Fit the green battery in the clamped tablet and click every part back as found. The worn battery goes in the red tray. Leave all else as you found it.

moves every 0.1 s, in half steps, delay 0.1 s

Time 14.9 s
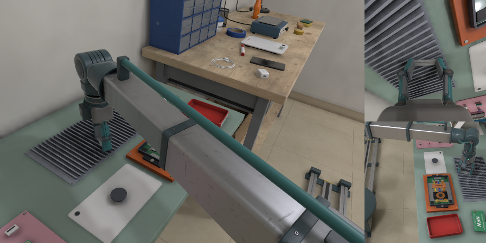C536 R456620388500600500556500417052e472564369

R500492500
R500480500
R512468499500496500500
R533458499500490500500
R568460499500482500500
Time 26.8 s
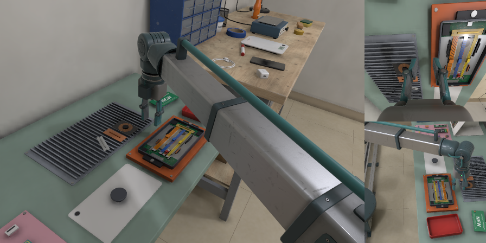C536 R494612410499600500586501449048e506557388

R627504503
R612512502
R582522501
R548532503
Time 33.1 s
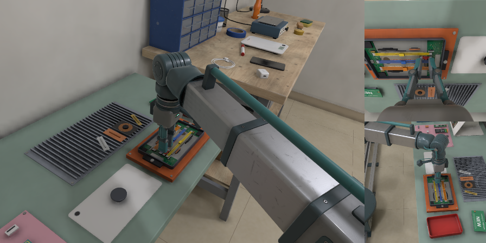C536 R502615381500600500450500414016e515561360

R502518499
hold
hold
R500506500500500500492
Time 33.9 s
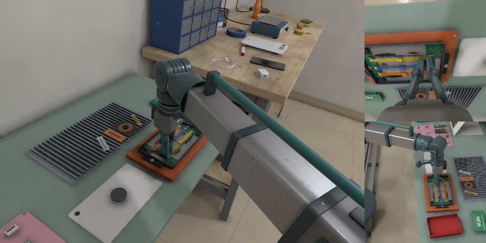C536 R502617381500600500448500414006e515562360

hold
hold
hold
hold
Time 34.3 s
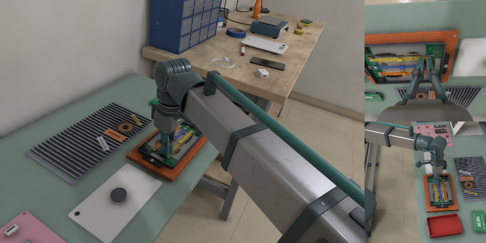C536 R502617381500600500449500414005e515562360

hold
R500490500
R494478499
R469470497
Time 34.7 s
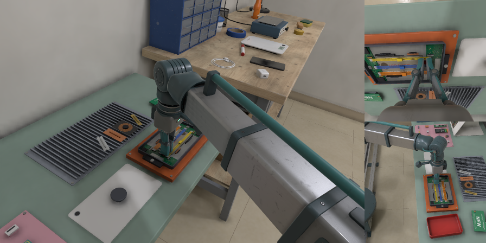C536 R502616381500600500449500414005e515561360

R437472493
R401482491
R380490489
R368496486
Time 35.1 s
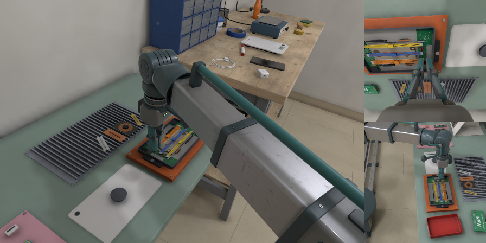C536 R489612380500600500449501414005e503558359

R363500486
R363500486
R364502488
R380516489
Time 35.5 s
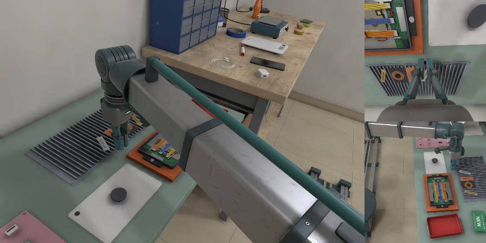C536 R466612377501600500449501414005e482558358

R403530490
R439540494
R470538496
R490526497
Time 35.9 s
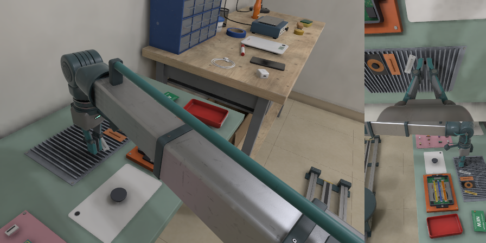C536 R453618376500600500449501414005e470562358

R499514498
hold
hold
hold
R500500500500500500510
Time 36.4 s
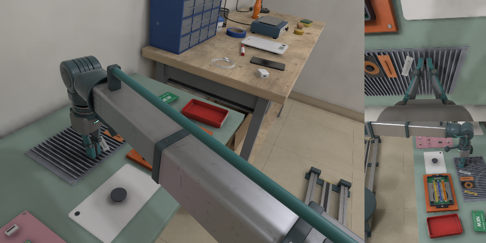C536 R453620376500600500449500414005e470564358

hold
hold
hold
hold
hold
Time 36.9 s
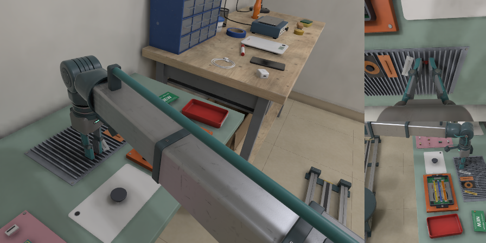C536 R453619376500600500449500414016e470564358

R500498500
R500490500
R503478500
R517464507
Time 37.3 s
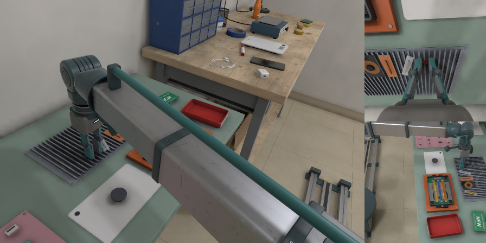C536 R453618376500600500449500414016e470562358

R539458517
R569468532
R593482542500500500506
R611494549
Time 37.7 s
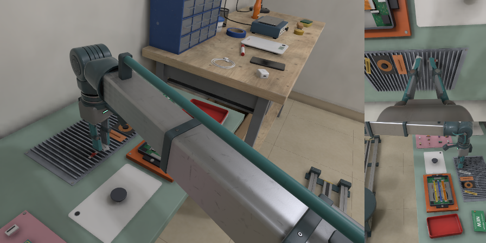C536 R462612380500600500449500414016e479558361

R616498550
R617500552
R617500552
R617500552
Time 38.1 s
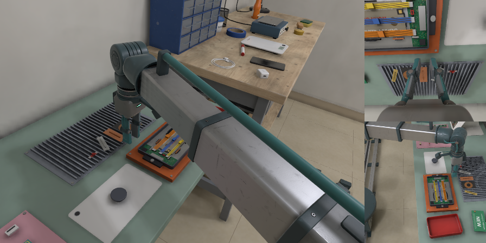C536 R482612389500600500449500414022e496558369

R614502552
R600510545
R581520536
R552528522
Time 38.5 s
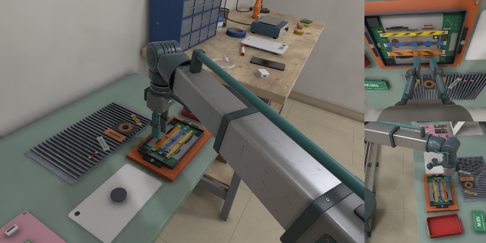C536 R499614397500600500449500414022e511559375

R525530512
R508522504500500500500
hold
hold
